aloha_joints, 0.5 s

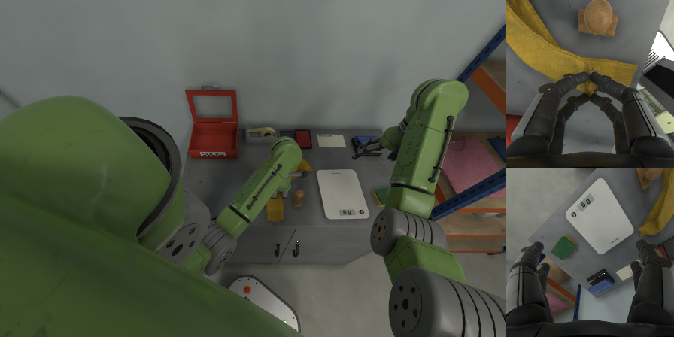R joints -16 62 -20 76 104 166 30, 635 -41 244, 0 0 -100, 0 100 0, 126, tips 18 -74 147, 18 74 147, -18 74 147, -18 -74 147. L joints -1 -27 60 71 43 -127 86, 441 200 77, 3 3 -100, -76 -64 -5, 0, tips 19 7 147, 18 -9 147, -18 -8 147, -18 7 147. Torso joints 836. Base. Head 37 57. Camera 90 43 810, 43 33 -84, 61 -79 0
[-0.018, -0.474, 1.041, 1.247, 0.757, -2.223, 1.502, 0.00, 0.019, 0.007, 0.147, 0.018, -0.009, 0.147, -0.018, -0.008, 0.147, -0.018, 0.007, 0.147, -0.276, 1.086, -0.350, 1.332, 1.816, 2.892, 0.522, 1.00, 0.018, -0.074, 0.147, 0.018, 0.074, 0.147, -0.018, 0.074, 0.147, -0.018, -0.074, 0.147, 0.836, 0.000, 0.000, 0.000, 0.654, 0.994]

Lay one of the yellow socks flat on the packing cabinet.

[-0.068, -0.506, 0.911, 1.301, 0.719, -2.113, 1.428, 0.00, 0.018, -0.019, 0.132, 0.018, 0.027, 0.124, -0.018, 0.028, 0.124, -0.018, -0.027, 0.125, -0.276, 1.093, -0.363, 1.337, 1.818, 2.890, 0.524, 1.00, 0.018, -0.074, 0.147, 0.018, 0.074, 0.147, -0.018, 0.074, 0.147, -0.018, -0.074, 0.147, 0.836, 0.000, 0.000, 0.000, 0.653, 0.992]
